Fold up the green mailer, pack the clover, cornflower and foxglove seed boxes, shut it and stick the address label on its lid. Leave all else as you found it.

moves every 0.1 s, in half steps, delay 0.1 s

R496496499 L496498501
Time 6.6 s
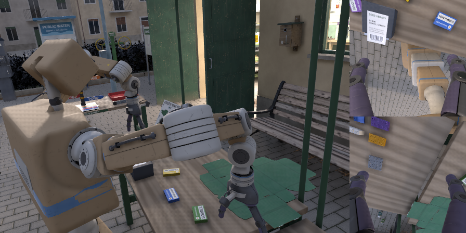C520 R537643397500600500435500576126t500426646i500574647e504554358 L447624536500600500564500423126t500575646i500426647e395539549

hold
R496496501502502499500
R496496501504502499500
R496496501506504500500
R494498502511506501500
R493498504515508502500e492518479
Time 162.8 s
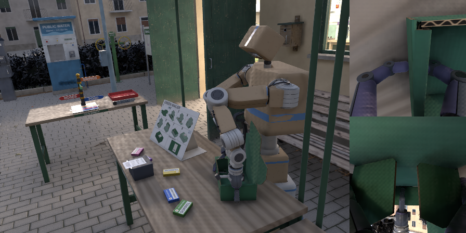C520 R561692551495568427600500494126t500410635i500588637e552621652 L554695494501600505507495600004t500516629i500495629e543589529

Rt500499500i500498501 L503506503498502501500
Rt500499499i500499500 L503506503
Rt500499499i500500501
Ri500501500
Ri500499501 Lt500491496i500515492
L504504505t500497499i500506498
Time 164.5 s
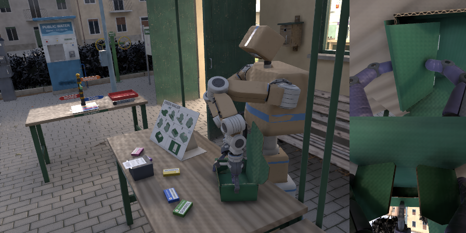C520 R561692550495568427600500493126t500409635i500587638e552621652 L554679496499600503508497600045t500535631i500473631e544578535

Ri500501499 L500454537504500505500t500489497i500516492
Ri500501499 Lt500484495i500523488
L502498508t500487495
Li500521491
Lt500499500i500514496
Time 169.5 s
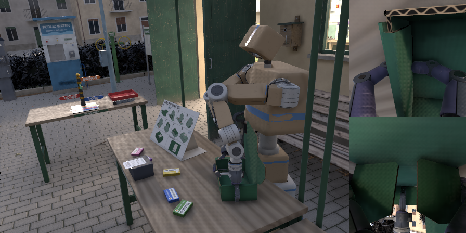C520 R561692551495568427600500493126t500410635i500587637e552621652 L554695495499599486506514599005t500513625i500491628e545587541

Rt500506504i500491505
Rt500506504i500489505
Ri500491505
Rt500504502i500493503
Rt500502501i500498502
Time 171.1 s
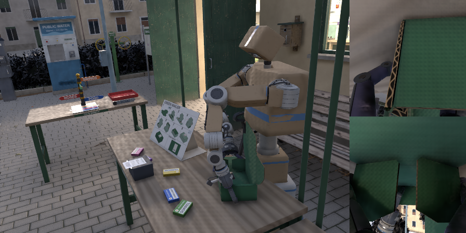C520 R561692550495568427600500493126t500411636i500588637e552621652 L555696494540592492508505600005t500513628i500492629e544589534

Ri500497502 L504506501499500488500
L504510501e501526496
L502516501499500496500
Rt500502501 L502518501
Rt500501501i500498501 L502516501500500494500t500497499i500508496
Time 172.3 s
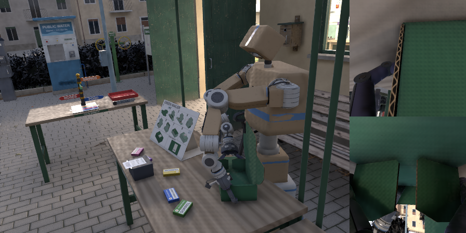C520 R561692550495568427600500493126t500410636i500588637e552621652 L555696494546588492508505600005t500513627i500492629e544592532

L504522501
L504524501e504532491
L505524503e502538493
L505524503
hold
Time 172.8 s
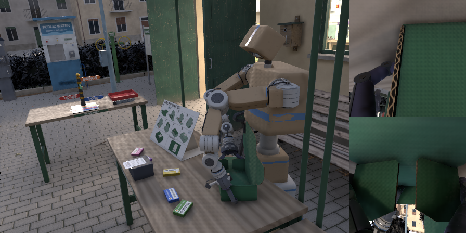C520 R561692551495568427600500493126t500410636i500588638e552621652 L555697494545589491508506599005t500513627i500492628e544594533

Rt500501500
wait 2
Le501516479
Le496510470
Rt500501501i500498501 L504520501
L502510501503500495500
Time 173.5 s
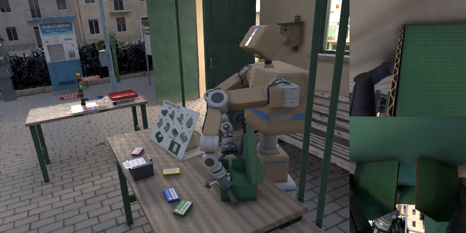C520 R561692551495568427600500493126t500410635i500588638e552621652 L555697494545589491508505600005t500513627i500492628e544593532

L500502500505498503500
L502500501507498517500
Ri500499501 L502500501506498531500
Rt500501501 L505498503507498542500
R502498501 L503498503507498540500e497486490
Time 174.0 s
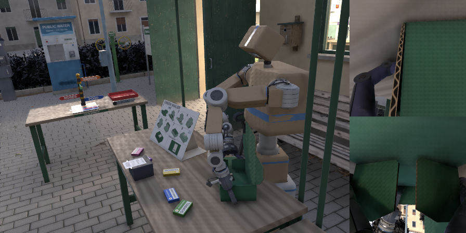C520 R561692550495568427600500493126t500410636i500588638e552621652 L554697494532595495507503600005t500513628i500492629e544590534

R502498508500502500500i500499500 L498498509506500523500t500496499i500509496
R498498515500504500500 L491498519505504509500
R497498528500506500500t500501500 L484498533502508501500
R498498538500510500500 L479498543502510499500
R498498544500512500500 L472498551502512499500
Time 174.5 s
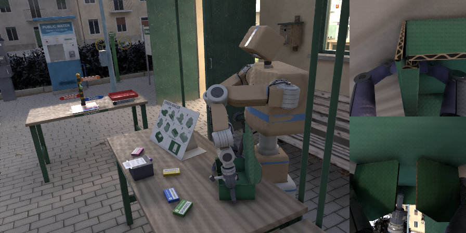C520 R561692552494568427600500491126t500410636i500588637e551622655 L552697496513599500508499600005t500513628i500492629e544587535

R496498547500512500500t500502501i500497502 L471500553504512499500
R496498545500512500500t500504503i500493504e500498537 L472500551504512499500e505486517
R497500536500510500500t500505504i500491505 L477498544502510501500e502480508
R499498525500508500500t500504503i500493504 L484498531502506501500
R500498516t500502501i500497502 L491500521502504499500
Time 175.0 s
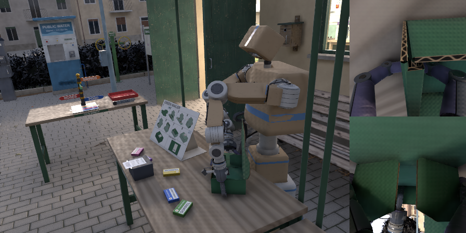C520 R559692564486568428598500480126t500411636i500586638e552622665 L544697510514599500519497598005t500513629i500492629e545584542

R502502508500502500500i500499501 L499500511502502499500
Rt500501500i500499500
Rt500500501i500499500 L502500501
Rt500499500i500499500
R501498496t500501500 Lt500497498i500506497
R499498488504498499500t500501500i500500501 L503498503t500499500i500502500
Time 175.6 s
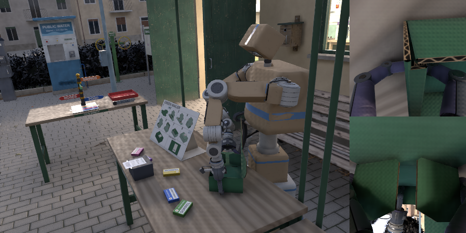C520 R559692567484568429598500478126t500410636i500587638e552622667 L543697512514599501521496598005t500513629i500492629e546583542

R495498483506496498500t500500499i500501499 Lt500502500i500499500
R496496486t500497498i500503498 Lt500504500i500497500
R499496490502498499500t500495495i500508495 L503498503t500507500i500493499
Rt500491492i500515491 L502494501t500517502i500480499
Rt500491492i500511493 L502492499502498499500t500514501i500478499
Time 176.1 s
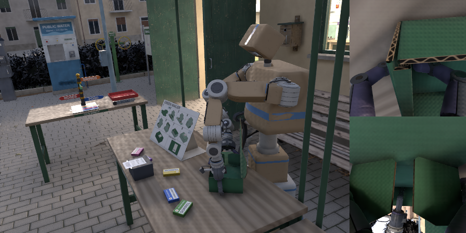C520 R558692564485570430598500479126t500405632i500591635e552621664 L543697513514599501521496598015t500517629i500486630e546583543

L501490498i500483500
R503496510t500498498 L502488499499500498500i500495501
R508490531t500498499 L502488501i500502501
R512484553502500499500t500499499 L501488502501500498500t500500501
R513476565504500499500 L501490502t500499500
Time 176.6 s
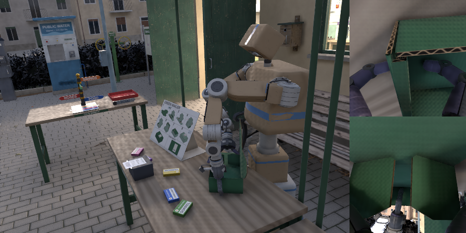C520 R558692565486570431598500479126t500400627i500601629e551620666 L543695513515599502520495598048t500531630i500466630e546582542

R508466568510500497500e482458546 L502490499
R500448570520500497500e467420523
R493444564526500495500
R492462539520500497500
hold
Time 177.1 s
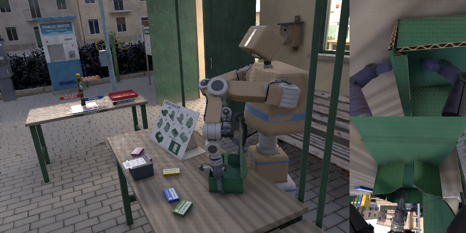C520 R559682584487578439598500479126t500399626i500601629e546606675 L543693513516599503520494598045t500531630i500469631e546581542

hold
hold
hold
hold
R502496499 L501498498
hold
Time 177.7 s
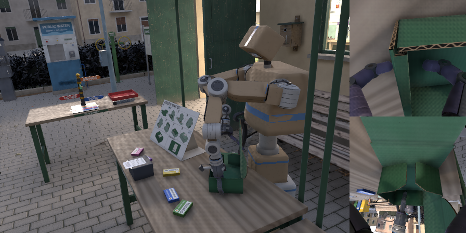C520 R559680586488581442598500479126t500399626i500601629e545602674 L543693513516599503520494598045t500531630i500469631e546581542

hold
R504498499 Lt500501500
L501498502
L500486500502498499500
L496448499505496496500
L488414495507494494500
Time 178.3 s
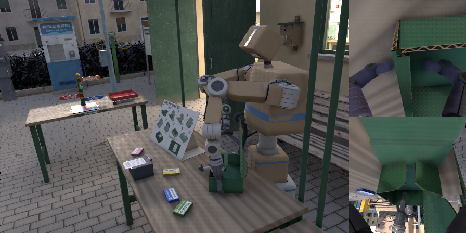C520 R559680586488581442598500479126t500399626i500601629e545602673 L542693513516599503520494598045t500531630i500469631e546580542

L479398491507496496500
L474400486508498498500e510430468
L462408473510498499500
L452418459512498499500
L447426450514498498500e497480414
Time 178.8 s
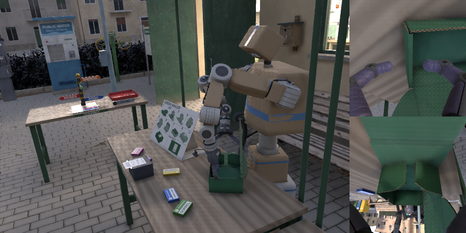C520 R559680586488581442598500479126t500399626i500601629e545602673 L536669509518598511516486598045t500531630i500469631e548564535

L448428448515496500500e500486401
L448428448516496500500e507490388
L454436454515498500500e513494389
L476462473e510502431
hold
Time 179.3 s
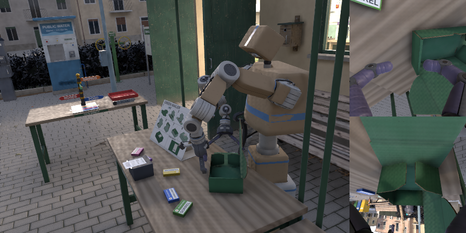C520 R559680585488581443598500479126t500399626i500601629e545602673 L522651496519595524514473595045t500531630i500469631e550558510

hold
hold
L502498501
hold
Rt500502502i500499501
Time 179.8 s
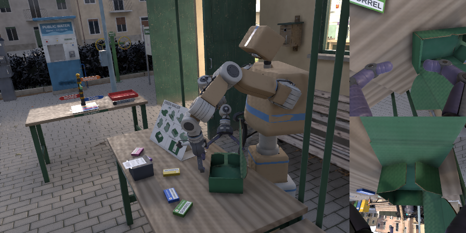C520 R559680585488581443598500479126t500399626i500601629e545602673 L521649495519595525514473595045t500531630i500469631e550559507

Rt500509508i500492507
Rt500518515i500481513
Rt500524516i500476515
Rt500519512i500480511
Rt500510506i500488506
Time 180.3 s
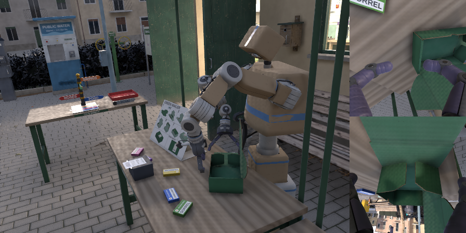C520 R559680585488581443598500479126t500415640i500586640e545602673 L521649495519595525514473595045t500531630i500469631e550559507

hold
hold
hold
L501498502501500502500
L490500494498498507500
L472504483494498516500
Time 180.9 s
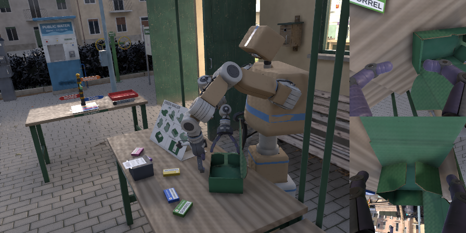C520 R559680585488581443598500479126t500425646i500574646e545602673 L520649495518595525514472595045t500531630i500469631e550559507

L452504468490498525500
L432502454487500535500e490522503
L414496443481504545500e488524508
L397486433475510554500e489524511
L385468428471514560500e489526511
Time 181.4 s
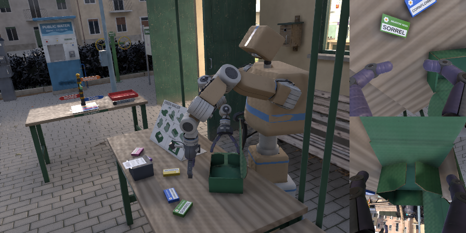C520 R559680585488581443598500479126t500425646i500574646e545602673 L505651485494599515519486597045t500531630i500469631e549562508

L376446432466522565500e487528514
L371426446463532568500e488528516
L371408467459542569500e488530518
L376394494456552568500e490530517
L388386529458558565500e488534518
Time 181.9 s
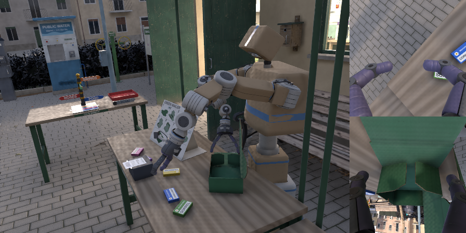C520 R559680585488581443598500479126t500425646i500574646e545602673 L474639469447585497535525590045t500531630i500469631e546568511

L404388559459564561500e493532519
L423396589461568556500e490534517
L448414605466566549500e493530519
L468430619470566543500e494528516
L487448613476560535500e494524510
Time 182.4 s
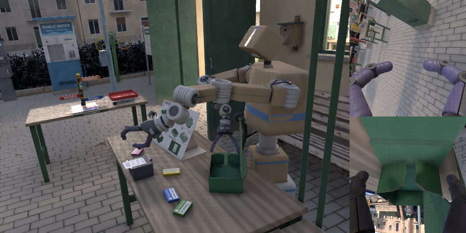C520 R559680585488581443598500479126t500425646i500574646e545602673 L446609484412545517548577542045t500531630i500469631e544575516

L500462606483554528500e496524507
L507474587487542520500
L511486563492532515500
L511490539496518509500
L507494519499508504500
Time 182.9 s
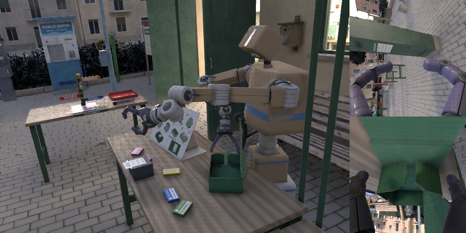C520 R559680585488581443598500479126t500425646i500574646e545602673 L444601508417532546541591511045t500531630i500469631e543579519

hold
hold
hold
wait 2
L507496502
hold
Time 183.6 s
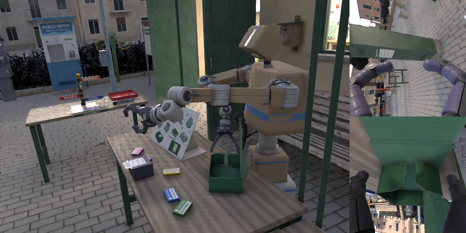C520 R559680585488581443598500479126t500425646i500574646e545602673 L445600511419530550539592508045t500531630i500469631e543580519

L507496504
hold
hold
hold
L504494499496502501500
L500486494487502506500
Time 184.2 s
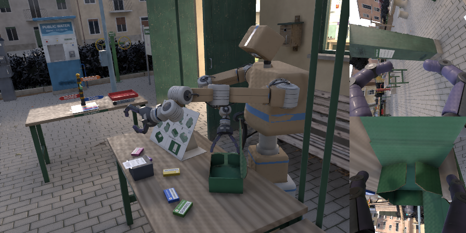C520 R559680585488581443598500479126t500425646i500574646e545602673 L445600511419530550539592508045t500531630i500469631e543580520

L498476486475504513500e501502496
L495462481462506521500e499504498
L492450479449510526500e499504496
L493438481436514532500
L493428489423518536500
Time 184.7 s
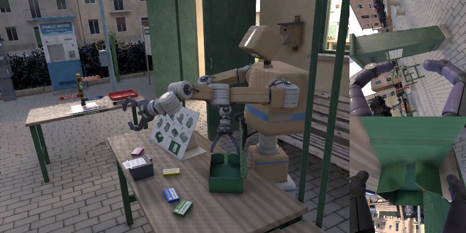C520 R559680585488581443598500479126t500425646i500574646e545602673 L443592507417533546523594475045t500531630i500469631e543580519

L494420502409524539500e500496500
L499420519398530538500e501502504
L502430537392536536500e501502502
L506442554386542531500
L511460570379550527500
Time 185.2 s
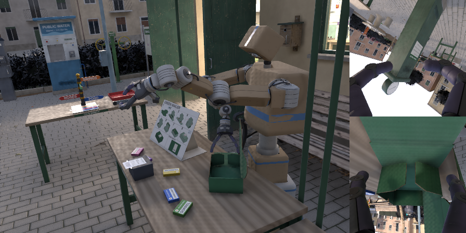C520 R559680585488581443598500479126t500425646i500574646e545602673 L441573510416543535482538409045t500531630i500469631e543579519

L517486578375554520500e499504502
L522512579373556512500e498506501
L523538570374556503500e499504498
L526556557376556494500
L529568540380554487500
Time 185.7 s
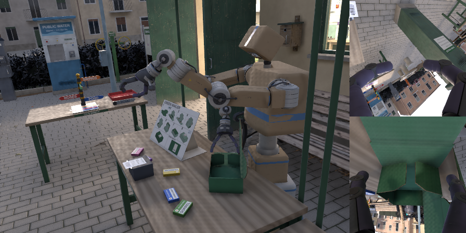C520 R559680586488581442598500479126t500425646i500574646e545602673 L445576528424564512441439447045t500531630i500469631e543580521

L533574524385552482500e500502506
L533572506397546478500e502500501
L531568492404542476500e502500501
L529558484415536476500e499502504
L526546481430528478500e499502504
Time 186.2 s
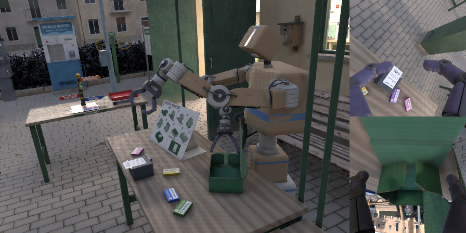C520 R559680586488581442598500479126t500425646i500574646e545602673 L452595530434570473427446542045t500531630i500469631e543582522

L523536479440522479500e497504505
L520524482454516483500e499500504
L513514488472510489500
L511506493486506494500
hold
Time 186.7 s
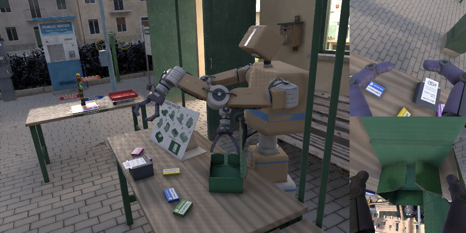C520 R559680586488581442598500479126t500425646i500574646e545602673 L456603525438563454430481569045t500531630i500469631e543584523

hold
hold
L505496503500500500500
L502496508500502500500
L496496522499510502500
L490494538497518505500e502492506
